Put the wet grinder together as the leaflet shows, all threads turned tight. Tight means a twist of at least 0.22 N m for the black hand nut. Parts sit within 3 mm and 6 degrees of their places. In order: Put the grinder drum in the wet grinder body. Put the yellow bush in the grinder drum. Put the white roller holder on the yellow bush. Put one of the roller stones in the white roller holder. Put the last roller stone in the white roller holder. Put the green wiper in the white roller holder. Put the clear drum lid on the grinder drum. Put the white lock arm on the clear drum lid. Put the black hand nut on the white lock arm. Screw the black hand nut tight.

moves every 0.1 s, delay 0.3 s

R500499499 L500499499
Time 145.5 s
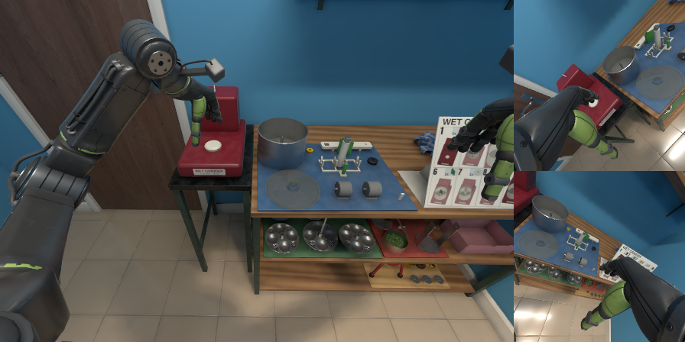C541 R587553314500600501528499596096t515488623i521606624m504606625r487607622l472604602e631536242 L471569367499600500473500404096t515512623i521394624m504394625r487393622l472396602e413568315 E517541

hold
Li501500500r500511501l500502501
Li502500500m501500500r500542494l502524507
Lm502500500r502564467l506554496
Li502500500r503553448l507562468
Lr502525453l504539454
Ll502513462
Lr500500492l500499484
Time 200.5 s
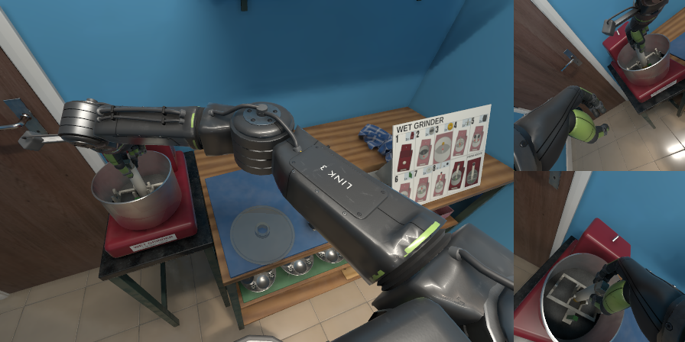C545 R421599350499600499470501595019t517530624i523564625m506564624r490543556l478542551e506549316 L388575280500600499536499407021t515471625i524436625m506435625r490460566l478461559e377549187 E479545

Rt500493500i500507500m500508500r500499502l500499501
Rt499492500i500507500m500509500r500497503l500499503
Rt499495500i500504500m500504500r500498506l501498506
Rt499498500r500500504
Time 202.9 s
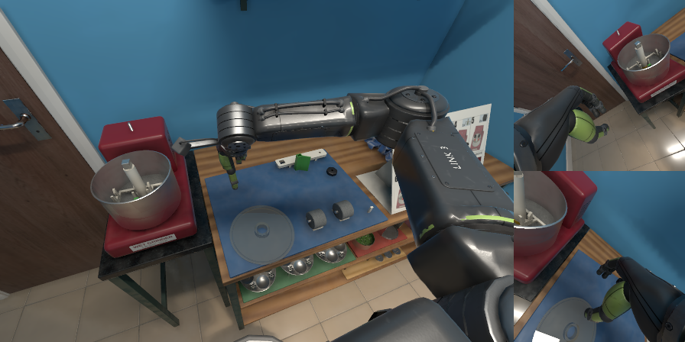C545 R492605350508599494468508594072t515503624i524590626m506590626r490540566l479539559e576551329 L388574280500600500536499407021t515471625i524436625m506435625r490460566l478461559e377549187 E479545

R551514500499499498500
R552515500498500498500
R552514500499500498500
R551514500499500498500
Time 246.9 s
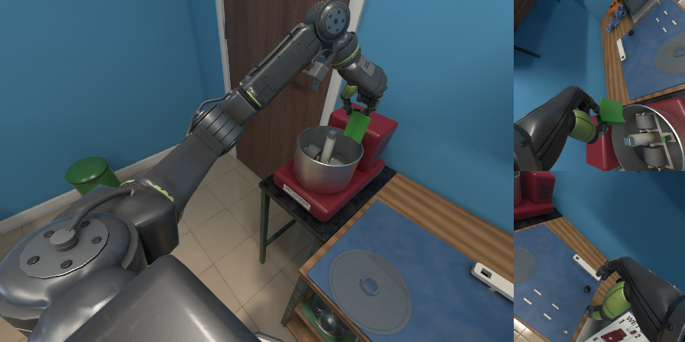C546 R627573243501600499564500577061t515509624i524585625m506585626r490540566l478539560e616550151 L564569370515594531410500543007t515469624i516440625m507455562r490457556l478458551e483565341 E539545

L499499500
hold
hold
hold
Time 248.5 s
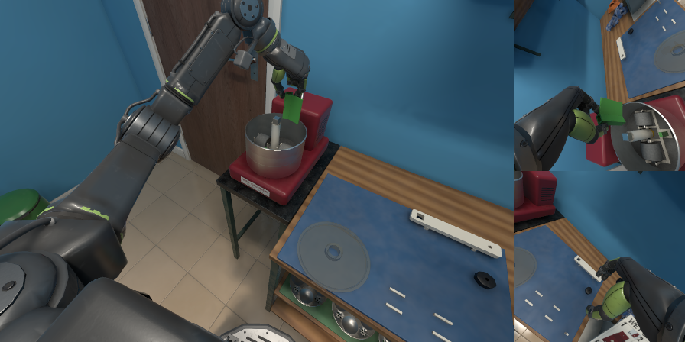C548 R610573292500600500527500596061t515509624i524585625m506585626r490540566l478539560e635550204 L501568383501594534400500503007t515469624i516440625m507455562r490457556l478458551e437564324 E515548

hold
hold
hold
hold
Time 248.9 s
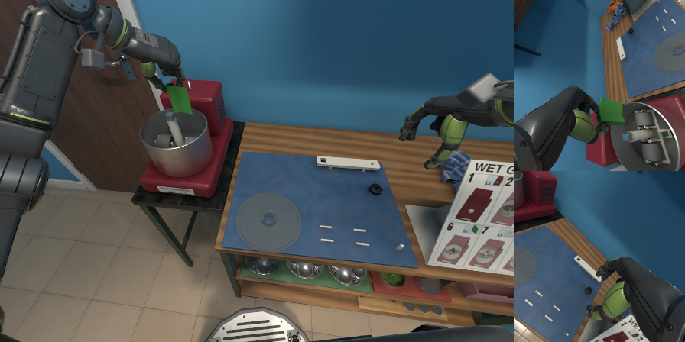C550 R578572328500600500489500599061t515509624i524585625m506585626r490540566l478539560e635549257 L443567371488594532406500465007t515469624i516440625m507455562r490457556l478458551e406563292 E492550

hold
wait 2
L495501495500504500500
L490505491500510500500
L485512486500516500500
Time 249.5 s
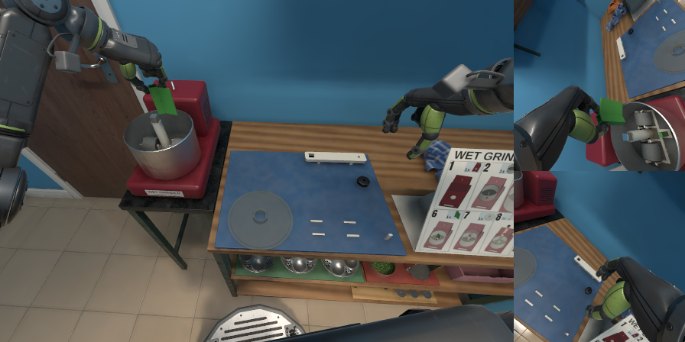C550 R576572330500600500487500599061t515509624i524585625m506585626r490540566l478539560e634549259 L440567370487594532407500463007t515469624i516440625m507455562r490457556l478458551e404563290 E491550

L481519483500521500500
L481526483499520500500
L484529486499517500500
L490528491500511500500
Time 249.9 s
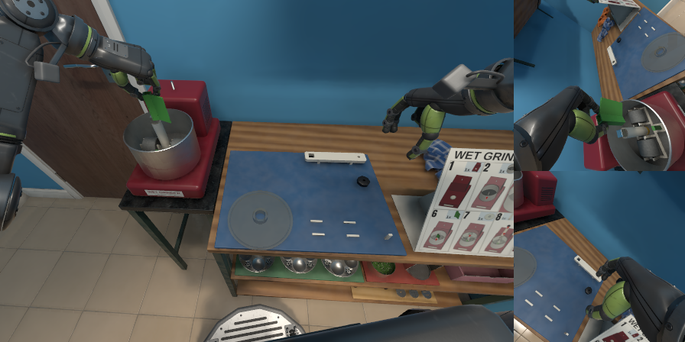C550 R576572330500600500487500599061t515509624i524585625m506585626r490540566l478539560e634549259 L434573365494594534401499485007t515469624i516440625m507455562r490457556l478458551e401566287 E491550

L495525495500505500500
L498519497
L499512498
L500505499500500500500
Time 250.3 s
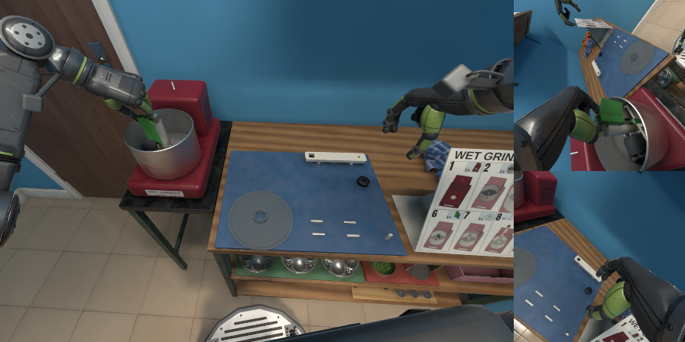C550 R576572330500600500487500599061t515509624i524585625m506585626r490540566l478539560e635549259 L430585361500594534400499503007t515469624i516440625m507455562r490457556l478458551e399572283 E491550

hold
hold
hold
L499500499
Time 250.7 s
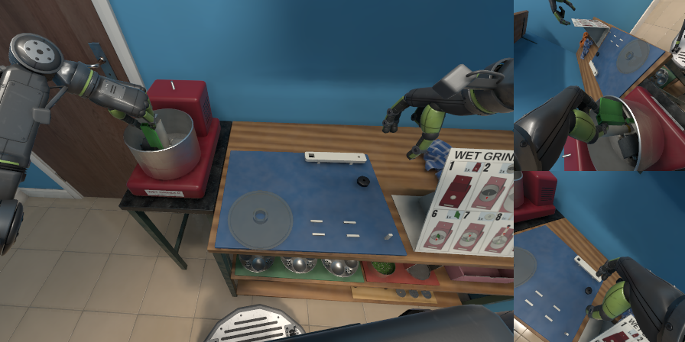C550 R576572330500600500487500599061t515509624i524585625m506585626r490540566l478539560e635549259 L430589361500594534400499503007t515469624i516440625m507455562r490457556l478458551e399574283 E491550

L499501499499501499500
L498503500
L498505500499502499500
L498507500498502499500
L498507500498502499500
L498507499
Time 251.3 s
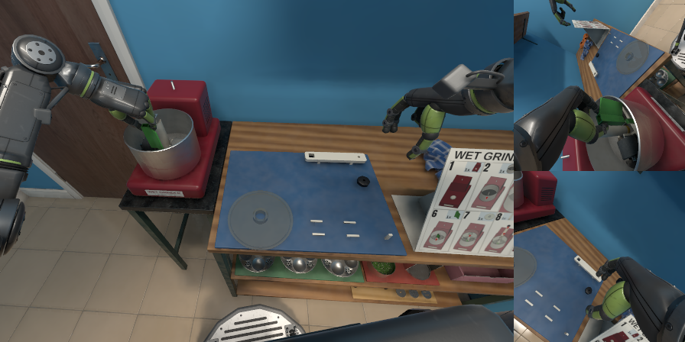C550 R576572330500600500487500599061t515509624i524585625m506585626r490540566l478539560e635549260 L430590361501594533400500504007t515469624i516440625m507455562r490457556l478458551e400574283 E491550

L499508499500501500500
L499512499
L499515499
L499518499
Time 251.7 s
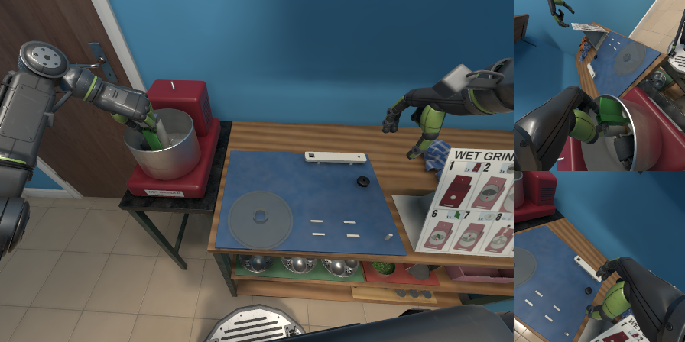C550 R576572330500600500487500599061t515509624i524585625m506585626r490540566l478539560e635549259 L429594361503595530400501507007t515469624i516440625m507455562r490457556l478458551e400575283 E491550

L499520499
L499517499
L500513499500501500500
L500507499
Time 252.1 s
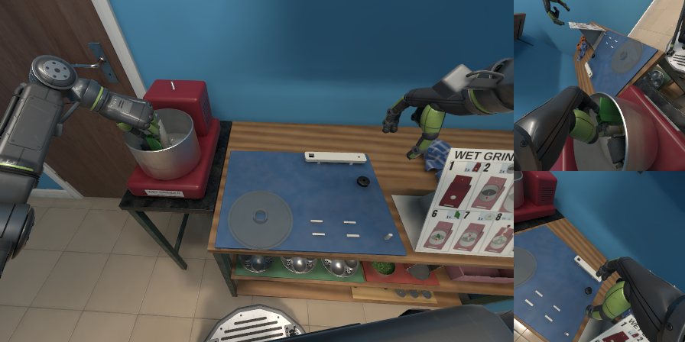C550 R576572330500600500487500599061t515509624i524585625m506585626r490540566l478539560e635549259 L429602361503595530400501507007t515469624i516440625m507455562r490457556l478458551e401579282 E491550

L499503499
L499500499
hold
hold
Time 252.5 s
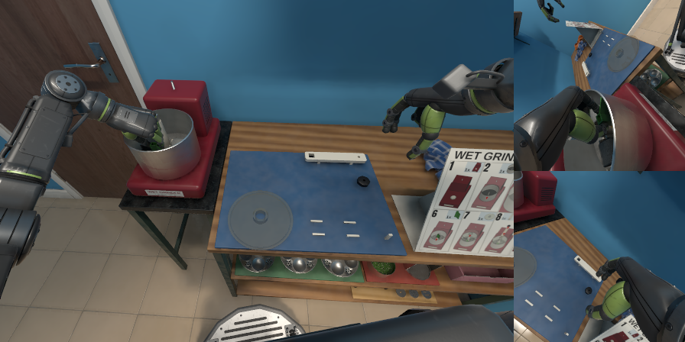C550 R576572330500600500487500599061t515509624i524585625m506585626r490540566l478539560e635549259 L429607361504595530400501508007t515469624i516440625m507455562r490457556l478458551e401581282 E491550

Lt501490498i502510497
Lt499500500i500501500
Lt500502500i500498500
Lt500504500i499496500
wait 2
Li500497500m500500502r500502503l500501501
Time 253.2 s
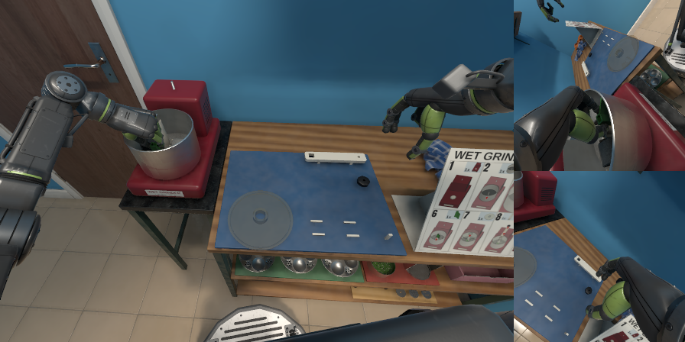C550 R576572330500600500487500599061t515509624i524585625m506585626r490540566l478539560e635549260 L429607361504595530400501508010t515471624i516439625m507455562r490457556l478458551e401581282 E491550

Li500497500m500501507r500502506l501502505
L499496499i500497500m500501505r500502506l500502504
L499490499m500501507r500500503l501502506
L501481498t500512500i500488500m500500505r500500502l500500503
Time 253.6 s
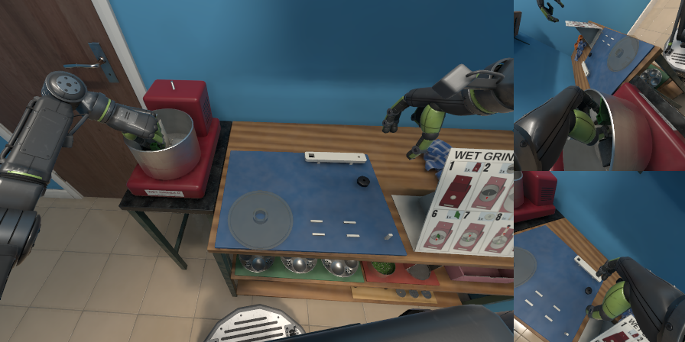C550 R576572330500600500487500599061t515509624i524585625m506585626r490540566l478539560e635549260 L429607361504595530400501508014t515474624i515435625m507455563r490459557l478458551e401581282 E491550

L503471497t500516500i500484500m499500505r500500502l500500503
L510470494499498500500r500501503l500500502
L522477489497495500500m500500502r500500502
L534487483496492500500r500500502e499505497
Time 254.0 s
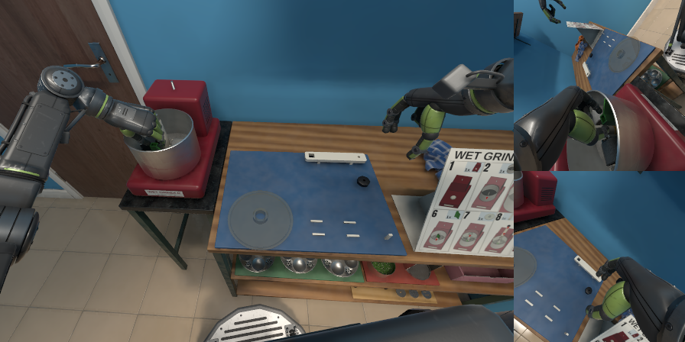C550 R576572330500600500487500599061t515509624i524585625m506585626r490540566l478539560e635549259 L429601361504595530400501508022t515479624i515427625m507456572r490460562l478460557e401578283 E491550

L543496479495490500500l501500501e500509496
L546503477494490500500
L545510477494490499500r500500501
L543518479495490499500
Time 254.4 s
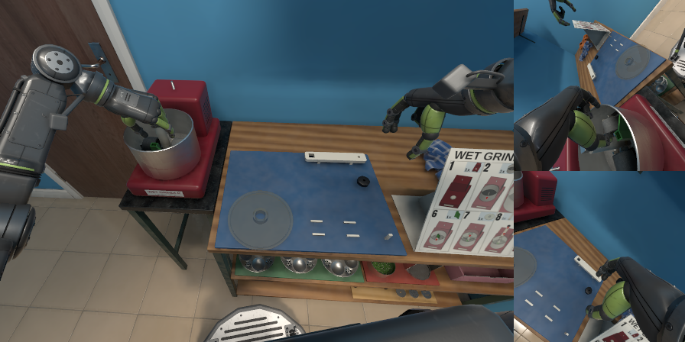C550 R576572330500600500487500599061t515509624i524585625m506585626r490540566l478539560e635549259 L441593356500596526400501499038t515490624i515417625m506456574r490460565l478461559e401579282 E491550

L541525480495491499500
L539529481495492499500
L538531481495492499500
L537532481495491498500
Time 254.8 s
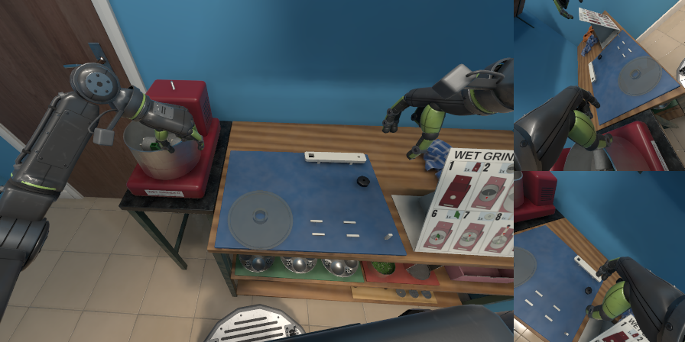C550 R576572330500600500487500599061t515509624i524585625m506585626r490540566l478539560e634549260 L461600347497598518401500483039t515490624i515417625m507456574r490460566l479461560e404587281 E491550

L538532481495491498500
L538532481496491498500
L537532481496492499500
L536531482496492499500
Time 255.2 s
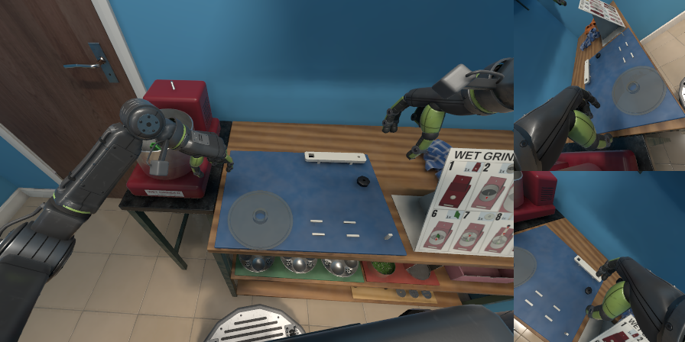C550 R576572330500600500487500599061t515509624i524585625m506585626r490540566l478539560e634549260 L478614339497599510404500470039t515490624i515417625m507456574r490460566l479461560e411596278 E491550

L536529483496492498500
L530524485497493498500
L520517489498495499500
L510509493
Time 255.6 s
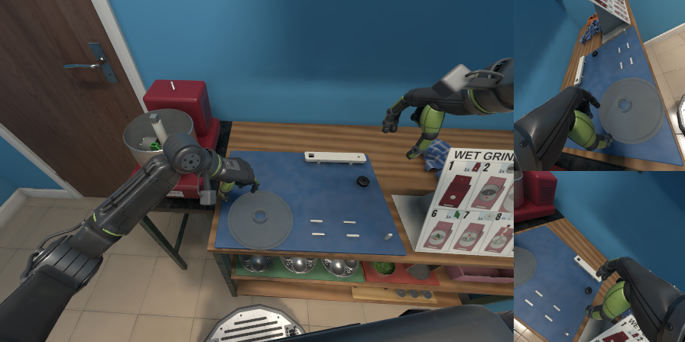C550 R576572330500600500487500599061t515509624i524585625m506585626r490540566l478539560e634549260 L495629331498600503409499458039t515490624i515417625m507456574r490460566l479461560e420606276 E491550

L503503497500499499500
hold
hold
hold
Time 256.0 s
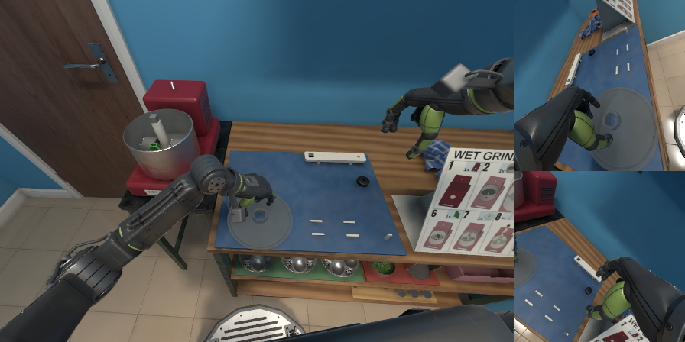C550 R576572330500600500487500599061t515509624i524585625m506585626r490540566l478539560e634549260 L503635327499600500412499453039t515490624i515417625m507456574r490460566l479461560e424609274 E491550

L500500500
L500503500
L501506500
L501509500
L501511500
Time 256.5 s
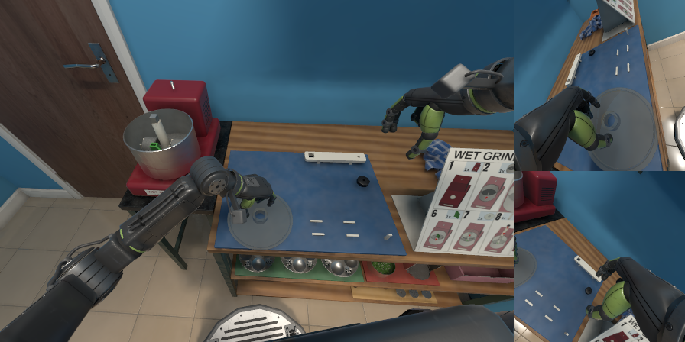C550 R576572330500600500487500599061t515509624i524585625m506585626r490540566l478539560e634549260 L503636328500600500412500453039t515490624i515417625m507456574r490460566l479461560e424609274 E491550

L501512500501500500500
L500512499
L500510499t500494500i500506500
L499507499t500488500i500512500
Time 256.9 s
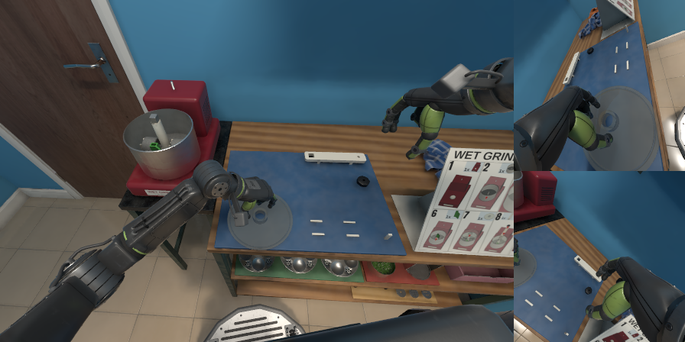C550 R576572330500600500487500599061t515509624i524585625m506585626r490540566l478539560e634549260 L504641328500600500412500453039t515490624i515417625m507456574r490460566l479461560e425611272 E491550

L499504499t500488500i500512500
L499502499t500490500i500511500
Lt500498500i500504500
Lt501489498i502513497m500500498r500500498l500500498
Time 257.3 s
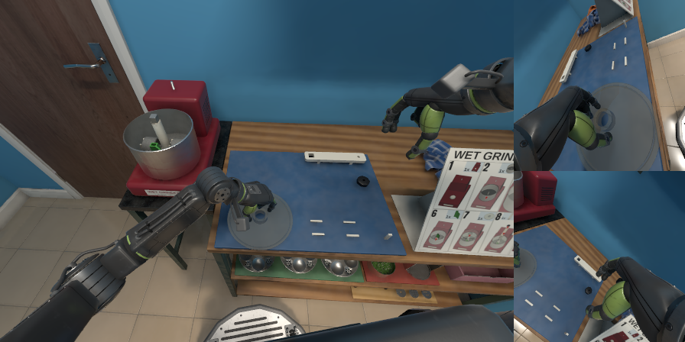C550 R576572330500600500487500599061t515509624i524585625m506585626r490540566l478539560e634549260 L504645328500600501412500453028t515483624i515424625m507456574r490460566l479461560e425612271 E491550

Lt502479495i503522494m500500497r500500497
Lt502475494i503524493m500500497l500500497
Lt502473493i503525493m500500497r500500497
L499499499m500500497r500500497l501499498
L499493499m500500497l501499498
L498486501500499500500i504526493m500500497r500500497l501499498
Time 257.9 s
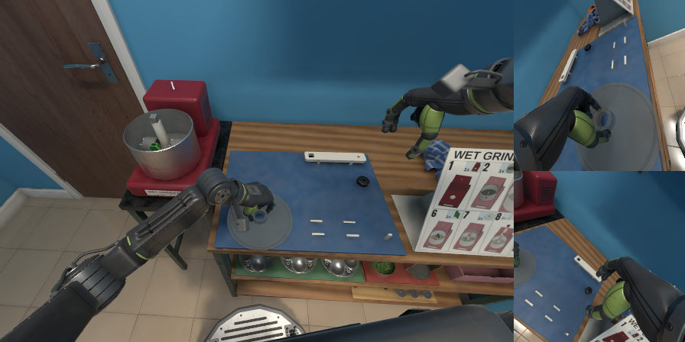C550 R576572330500600500487500599061t515509624i524585625m506585626r490540566l478539560e634549260 L504645328500600501412500453024t515481624i515427625m507456571r490460563l479461557e425612271 E491550

L493474504
L487463507500498500500m500500497r500499497l500500498
L480458511500497500500
L475456514500497500500m500500497r500499498l500500498
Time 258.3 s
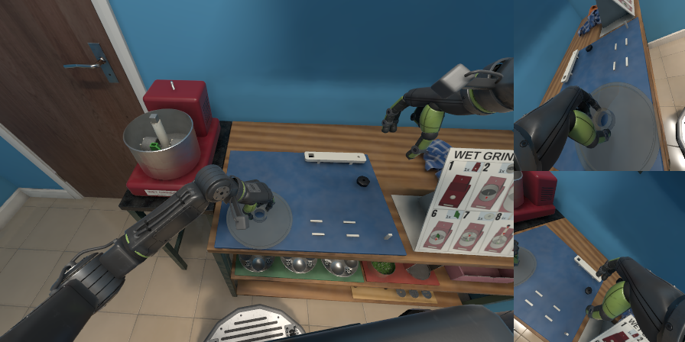C550 R576572330500600500487500599061t515509624i524585625m506585626r490540566l478539560e634549260 L503640329499600501412500452024t515481624i515427625m507456567r490460560l479459554e424610273 E491550

L473456515500497500500
L474456515500497500500m500499498r499499498l500499498
L473456516500497500500
L473456516500497500500
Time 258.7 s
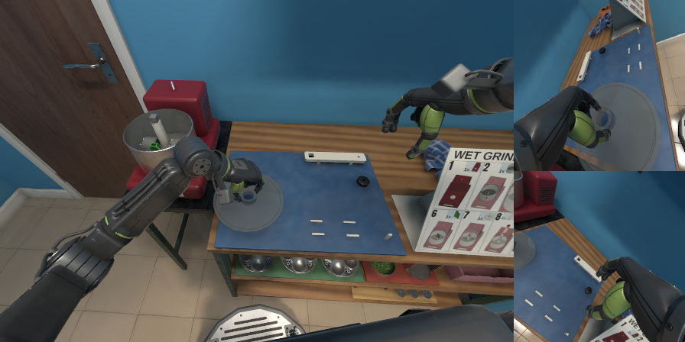C550 R576572330500600500487500599061t515509624i524585625m506585626r490540566l478539560e634549260 L493621335500600501415500448024t515481624i515427625m507456564r491459558l479459552e419602279 E491550

L473457516500496500500r500498499
L472458516500496500500
L469462518500496500500
L466467521500496501500
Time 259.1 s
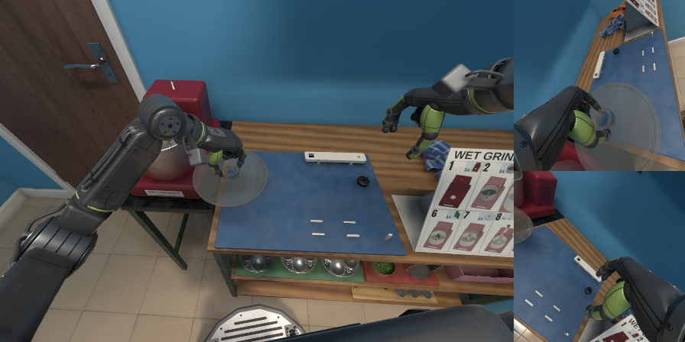C550 R576572330500600500487500599061t515509624i524585625m506585626r490540566l478539560e634549260 L481602342500600501418500443025t515481624i515427625m507455563r490458556l478458551e415592284 E491550

L462471522500495501500
L460475523500495500500
L459480525500494500500
L458485526500494500500
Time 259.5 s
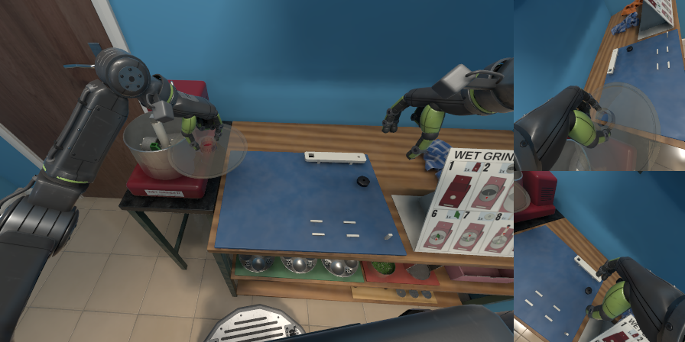C550 R576572330500600500487500599061t515509624i524585625m506585626r490540566l478539560e634549260 L467587351499600500422500438025t515481624i515427625m507455563r490457556l478458551e411581288 E491550

L456491527500494500500
L456496527501494500500
L457499526501494500500
L460500523500495501500
